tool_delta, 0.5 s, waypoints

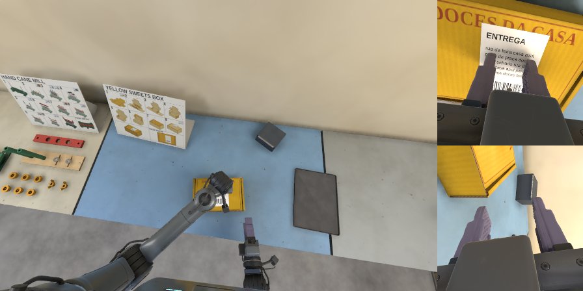R 122 801 -40, -2 34 94, -1 -94 34, 54. L 9 838 102, 0 100 0, 100 0 2, 36. Base. Camera 944, 0 93 36, 100 0 0

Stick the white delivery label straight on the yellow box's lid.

R438504480500500500518 L483499510500500500500 B500500500
